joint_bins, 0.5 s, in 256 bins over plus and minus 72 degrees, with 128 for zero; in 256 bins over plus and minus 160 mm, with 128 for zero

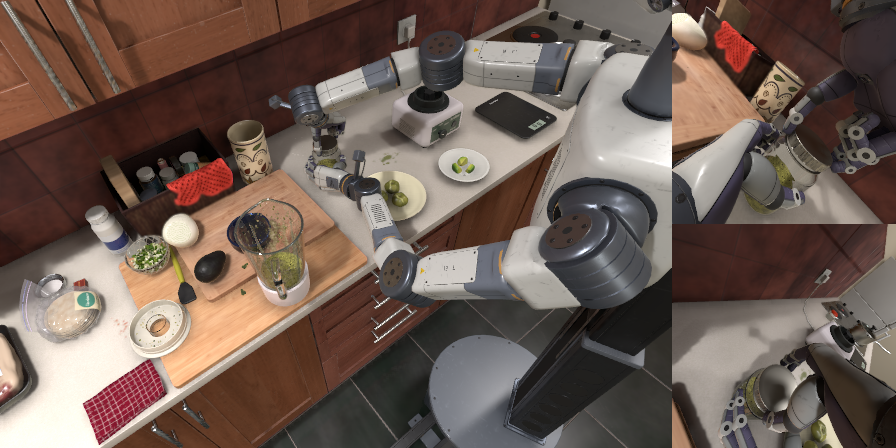R joints 85 3 -106 39 -111 97 -54, 691 -159 133, 0 0 -100, 4 -100 0, 72, tips 17 5 124, 24 93 127, 7 91 125, -10 43 56, -22 42 51. L joints 42 -2 -67 55 132 30 -7, 692 -151 77, 49 -83 -26, -86 -51 -1, 74, tips 15 -2 125, 20 -92 125, 4 -92 125, -12 -91 121, -27 -89 109. Torso joints 846. Base. Camera 187 625 882, 35 -54 -77, -88 -47 -7

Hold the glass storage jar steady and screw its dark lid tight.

137 155 120 181 112 95 94 231 127 120 128 128 131 126 127 131 128 128 126 135 128 127 132 128 128 128 128 128 128 128 158 128 128 128 128 128 128 128 128 128 128 128 128 128 128 128 128 128 128 128
